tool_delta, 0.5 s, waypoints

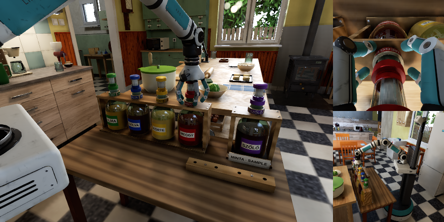R 98 268 740, 0 100 0, -21 0 98, 78, tips 0 -46 146, 45 -15 146, 28 38 146, -28 38 147, -44 -15 147. Base. Camera 491, -1 40 92, 100 3 0

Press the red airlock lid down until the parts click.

R500499486500500500501t500500500i500500500m500500500r500500500l500500500 B500500500
